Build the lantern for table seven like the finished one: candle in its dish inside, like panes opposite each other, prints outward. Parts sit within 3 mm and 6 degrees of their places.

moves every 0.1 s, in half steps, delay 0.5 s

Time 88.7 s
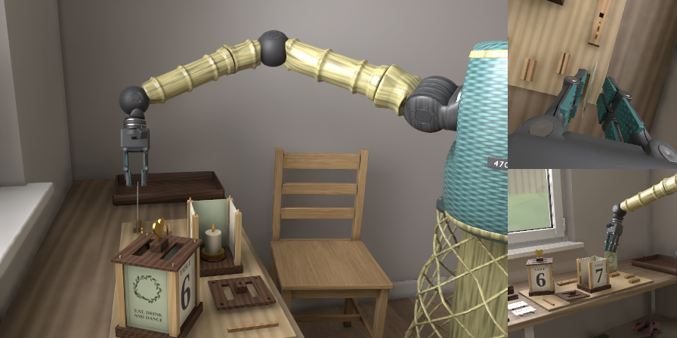C515 R420593543507594467403499477028e524496609

R502532499500500500472
R504518499
hold
hold
R508496497
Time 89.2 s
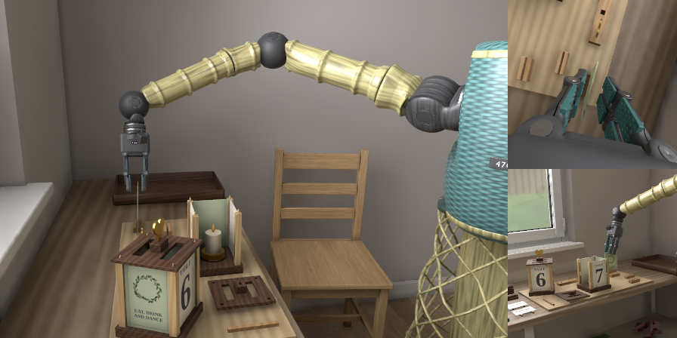C515 R419599543508594467403500476028e522499607

R508482497
R506466498
R506460495
R508460494e487522490
R514448489502504499500e492516496
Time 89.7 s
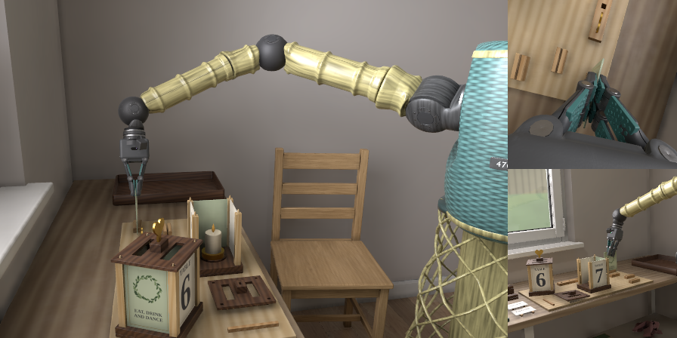C515 R419601544508594467403499476001e521500607

R519434482502510499500
R532430470500518500500
R542438460500522500500
R539456462500520500500
R530472467502518499500
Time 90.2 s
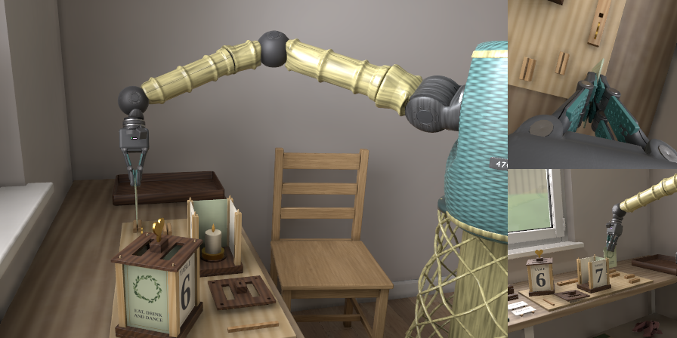C515 R419591543507594467403500477001e524496609

R533480464500520497500
R540474456500526500500
R554464443500538500500
R569456429500548500500e523442477
R577454423500552500500e527428464
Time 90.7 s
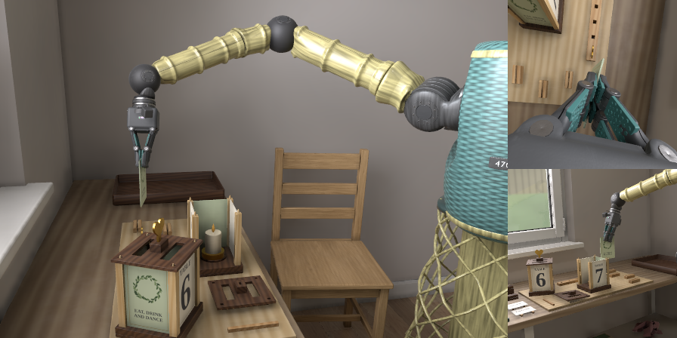C515 R427577535501594466400499496001e530483611

R578456421500552500500e530422444
R573458425500550500500e528430438
R570466430500548500500e526442436
R565470434499548498500e531444425
R560476441499546498500e536442409
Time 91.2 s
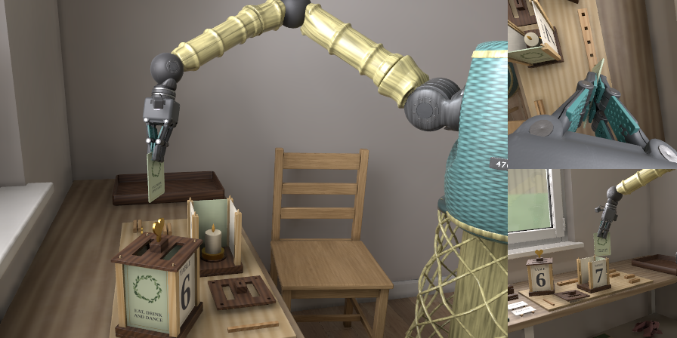C515 R445566518486594469407499538001e540459602

R555480444499546498500e543442398
R552484449499546498500
R547490453499546498500
R553492448499544498500
R559488442500538500500
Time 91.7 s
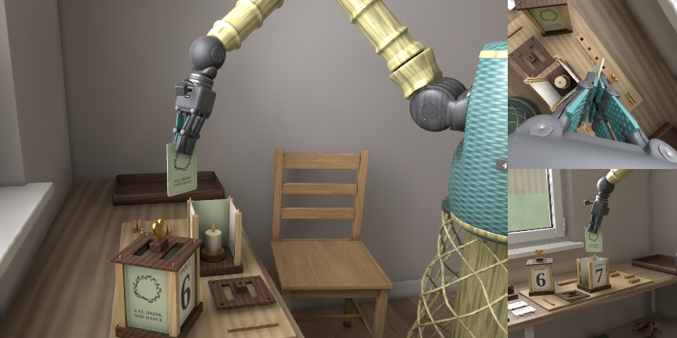C515 R464557500474594477430498571001e555433574

R556494449500532500500
R537512466500522500500
R514534489502512499500
R500534500
R502520499
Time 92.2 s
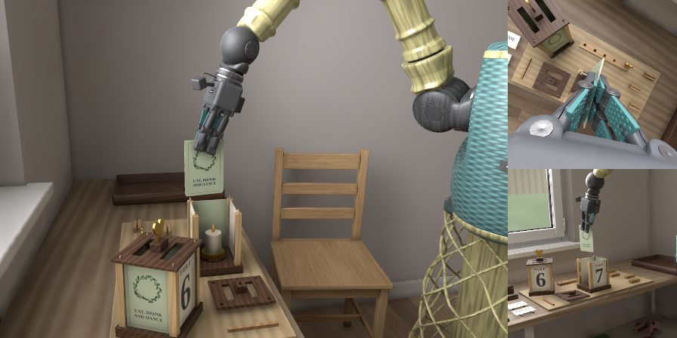C515 R478554485467594489465499594001e573420539

R506504498498500501500
hold
hold
hold
hold
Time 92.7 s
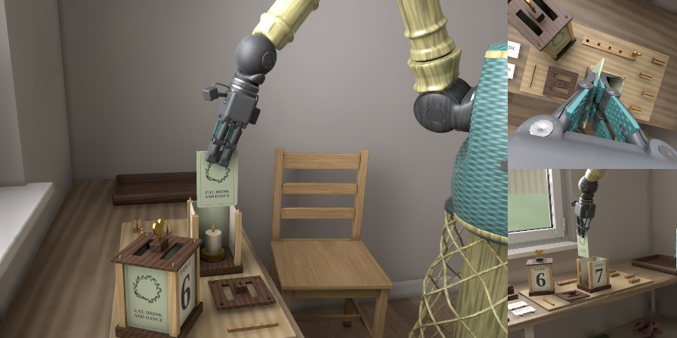C515 R483560480466594493476499597001e576420526

hold
R500498500
R495500504
R495500506
R498498504
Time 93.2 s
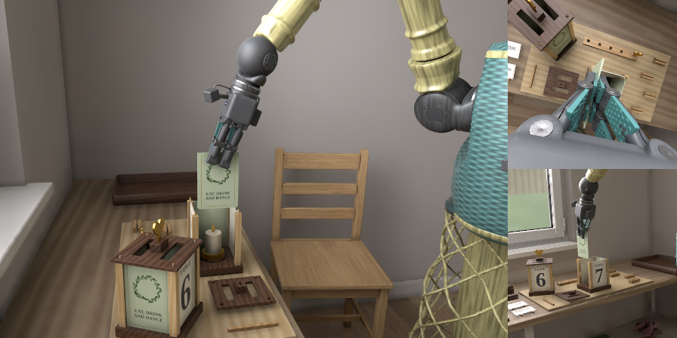C515 R483560480466594492476499597001e576420526

hold
hold
hold
R500506500
R500514500
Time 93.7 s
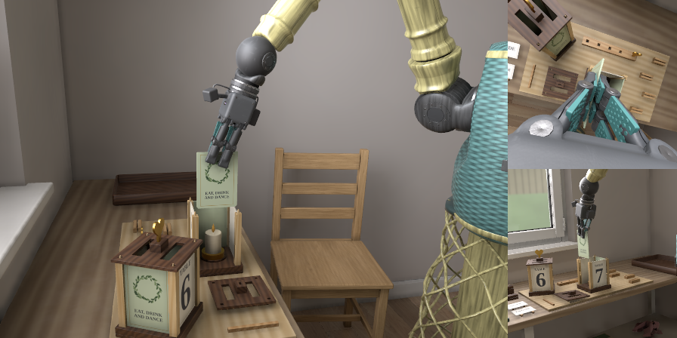C515 R483560481466594492476499597001e576420527

R502518499
R502518499
R502518499
R500518500
R500518500
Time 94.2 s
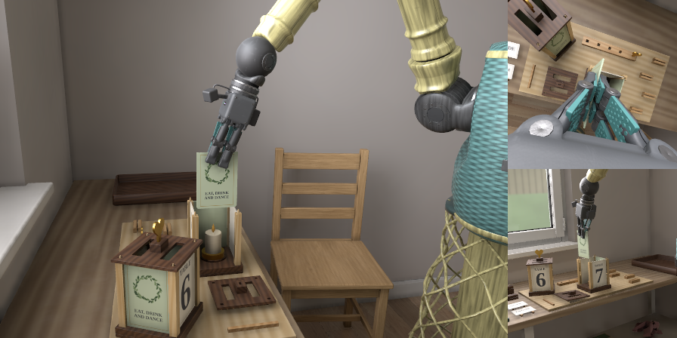C515 R483561481466594492476499597001e575421526

R500516500
hold
R503502500
hold
hold
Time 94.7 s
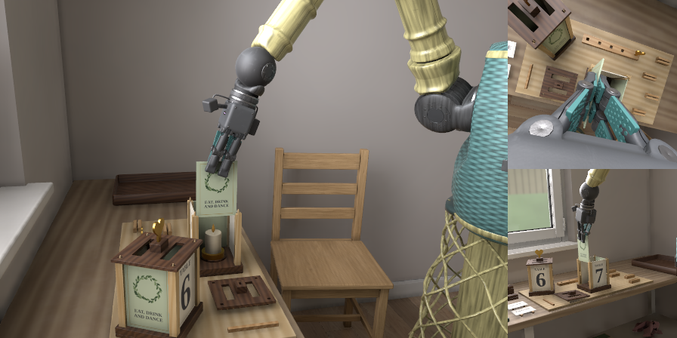C515 R482566481466594492476499597001e573423524

hold
hold
R499500498
hold
hold
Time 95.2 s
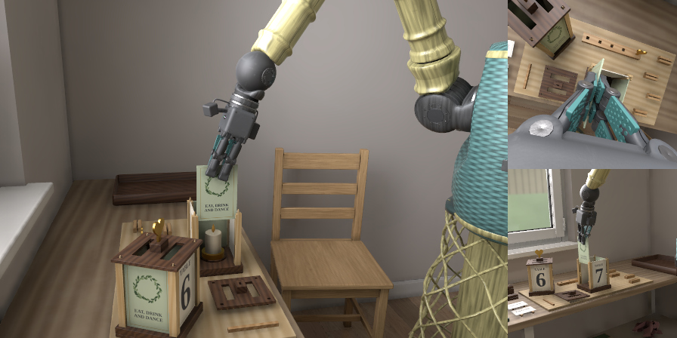C515 R483567481466594492476499597001e572423523

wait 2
R500518500
R500538500
R500554500
R502560499
R503560500
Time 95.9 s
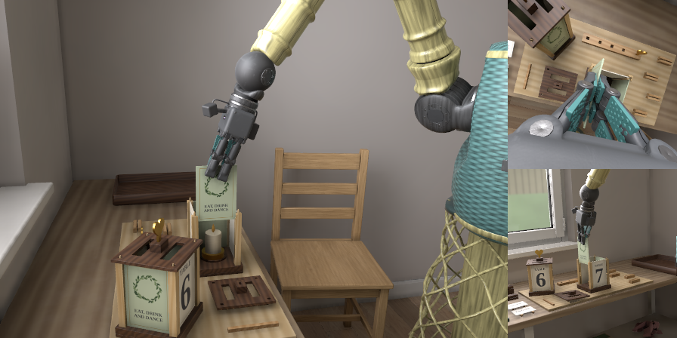C515 R482568481466594492476499597001e572423523

R503560500
R501558502
R500556500
R500544500
R502530499
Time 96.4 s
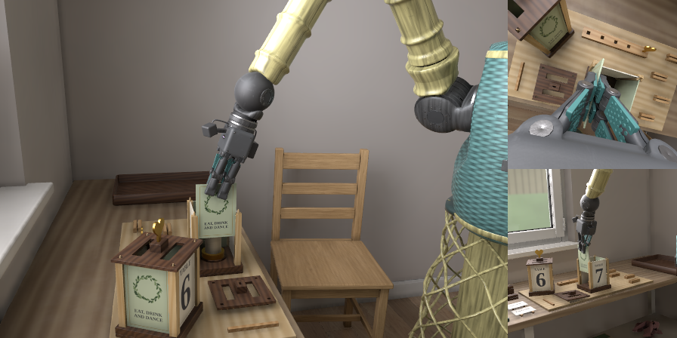C515 R482581481466594492476499597001e565430515

R503520500
R503516500
R500510500
hold
hold
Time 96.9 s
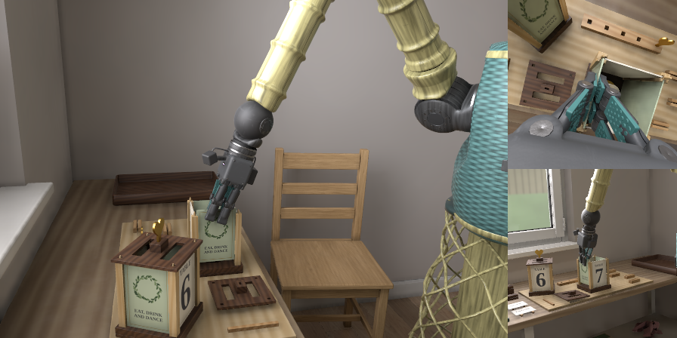C515 R482595481466594492476499597001e559437508

R500504500500500500512
hold
hold
hold
R502494499
R502476499
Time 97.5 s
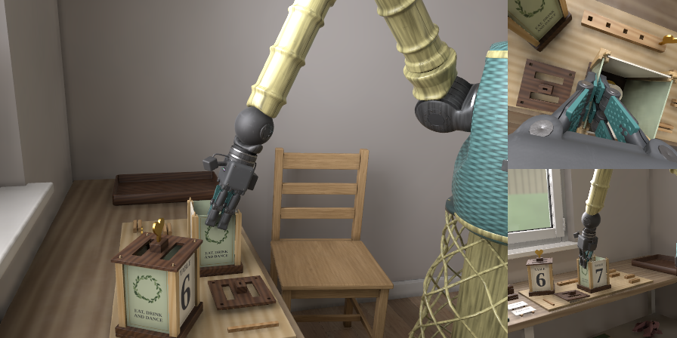C515 R483597481466594492476499597003e558438507

R502456499
R501446502
R502448499
R504456492
R506468485499500498536e516482518
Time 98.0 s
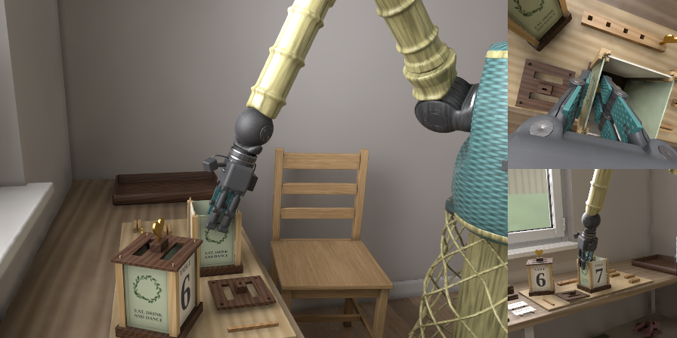C515 R483597481466594492476499597018e558438508

R511482479e507490509
R515496471497500500500e506498495
R523512454494500499500
R529526439494500499500
R532550434493500501500
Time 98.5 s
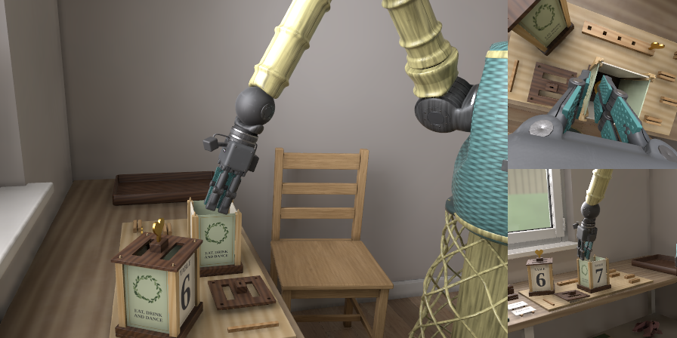C515 R483584480466594492475499597018e565431514

R531572435492498499500
R524588449
R517592464496500498500
R512578480497500500500
R507558492
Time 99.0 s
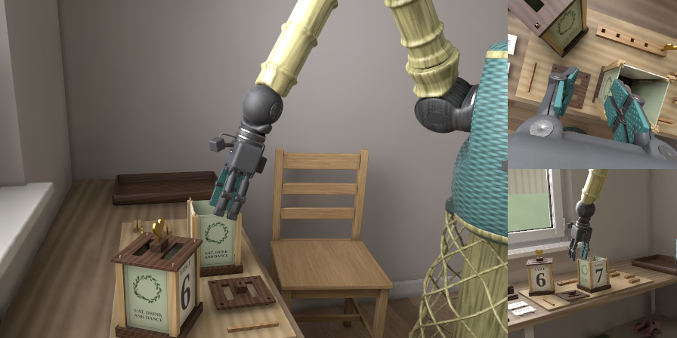C515 R489587468467594489476503597054e565434505

R503540500
R501530502
R500516500
hold
hold
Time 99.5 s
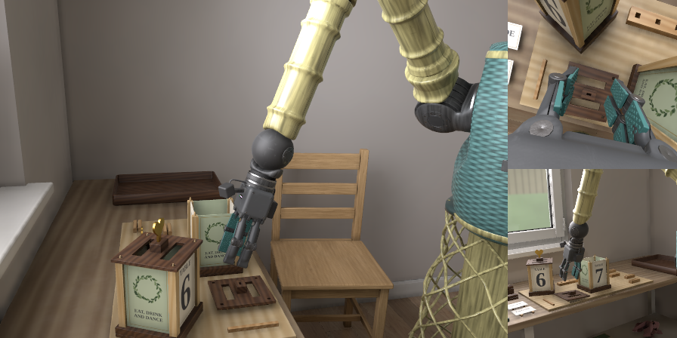C515 R494608458468593485475507597054e558447491

hold
R505516504
R508532507500498500500
R505536504
R501532502
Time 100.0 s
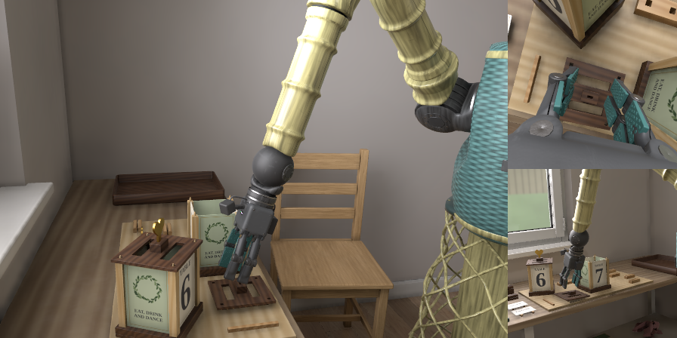C515 R494614458468593485475507597054e556450489

R502518499
hold
hold
R501498502502500499469
hold
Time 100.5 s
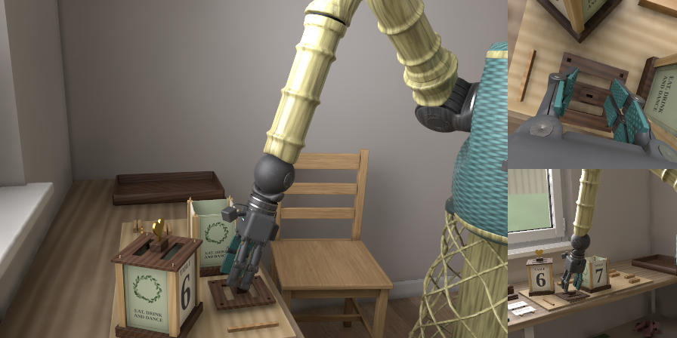C515 R495620459468593484474507596054e554455486

R500500500500500500500
hold
R500496500
R500480500
R500460500
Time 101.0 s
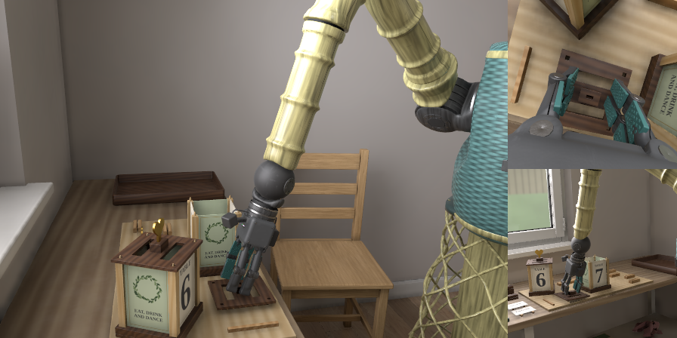C515 R495621459468594485474507596042e554456485

R503436500
R503418500
R502406499
R500400500
R496398508
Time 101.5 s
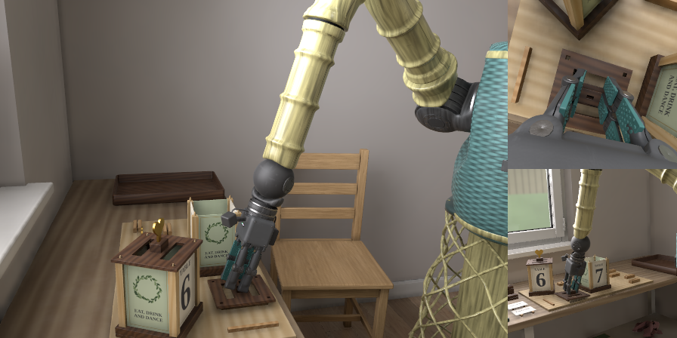C515 R495619459468594485474507596031e555453487

R491400517
R483414534503500500500
R476434544
R478458540503500500500e504478550
R482474532e500488536
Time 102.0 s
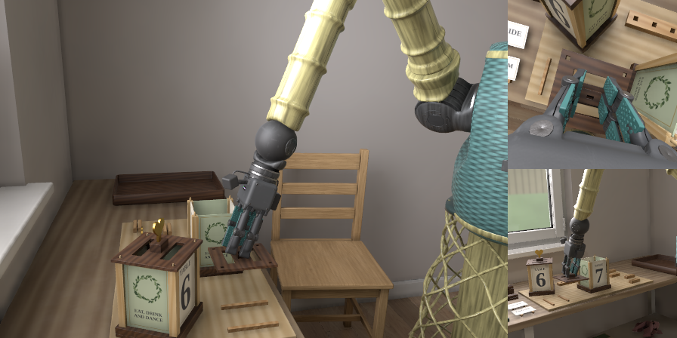C515 R495595459468593484474507596031e565436501

R481478535503502500500e501490530
R477474546504502502500e500490536
R469466562504502502500e501486547
R462458572504502502500e503484559
R462460572506500501500
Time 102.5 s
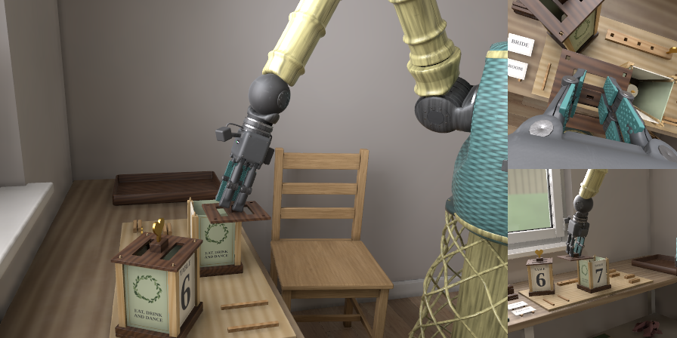C515 R490577468468594486474505596031e569427516

R468470563506500501500
R477494546
R486516528
R493526513501502502500
R498524504
